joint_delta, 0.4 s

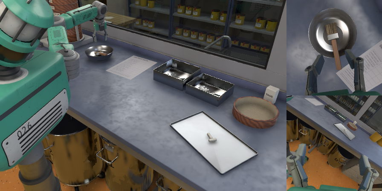R joints 154 84 27 132 -27 -39 98, 363 -236 235, 16 91 -37, 97 -7 25, 116. L joints 80 136 98 65 -96 -88 64, -168 927 159, -16 17 -97, 71 71 0, 55. Torso joints 345. Base. Camera 620 -475 736, -28 79 -54, 95 32 -1

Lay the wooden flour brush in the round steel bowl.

L496501504498503497498500 B500500500
